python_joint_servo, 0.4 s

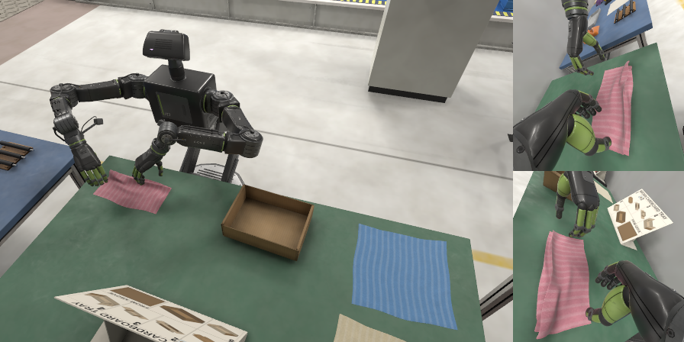R joints 105 38 -89 89 106 -63 -6, 529 -85 99, 0 0 -100, 53 85 0, 51, tips 15 14 125, 21 80 126, 4 80 125, -12 80 121, -28 83 109. L joints 96 46 -75 109 93 -71 12, 461 99 99, 0 0 -100, -60 80 0, 52, tips 15 -13 124, 21 -80 125, 4 -81 125, -13 -81 122, -28 -83 109. Torso joints 238. Base. Camera 1098 788 1014, -63 -25 -73, -35 94 -2
right.servo_j([1.826, 0.662, -1.561, 1.559, 1.842, -1.097, -0.113])
right.gripper.move(0.051)
right.move_thumb(0.015, 0.014, 0.125)
right.move_index(0.021, 0.080, 0.126)
right.move_middle(0.004, 0.080, 0.125)
right.move_ring(-0.012, 0.080, 0.121)
right.move_little(-0.028, 0.083, 0.109)
left.servo_j([1.672, 0.808, -1.303, 1.901, 1.622, -1.232, 0.201])
left.gripper.move(0.052)
left.move_thumb(0.015, -0.013, 0.124)
left.move_index(0.021, -0.080, 0.125)
left.move_middle(0.004, -0.081, 0.125)
left.move_ring(-0.013, -0.081, 0.122)
left.move_little(-0.028, -0.083, 0.109)
torso.move(0.238)
base.move(0.000, 0.000, 0.000)

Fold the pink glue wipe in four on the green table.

right.servo_j([1.754, 0.567, -1.513, 1.378, 1.979, -1.168, -0.476])
right.gripper.move(0.052)
right.move_ring(-0.012, 0.081, 0.121)
left.servo_j([1.613, 0.767, -1.273, 1.862, 1.729, -1.223, -0.059])
left.move_index(0.021, -0.081, 0.125)
